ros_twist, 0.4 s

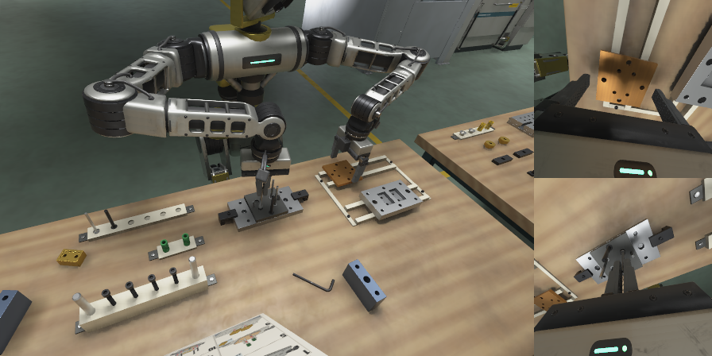R 384 -108 103, 0 0 -100, -28 -96 0, 5. L 338 206 49, 0 0 -100, 100 -3 0, 110. Base. Camera 813 -338 627, -62 35 -70, 42 90 8

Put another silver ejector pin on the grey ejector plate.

right_twist: {linear: {x: 0.000, y: -0.001, z: -0.022}, angular: {x: 0.00, y: 0.00, z: 0.00}}
right_gripper: {position: 0.000}
left_twist: {linear: {x: 0.000, y: 0.000, z: 0.000}, angular: {x: 0.00, y: 0.00, z: 0.00}}
left_gripper: {position: 0.110}
cmd_vel: {linear: {x: 0.000, y: 0.000}, angular: {z: 0.000}}
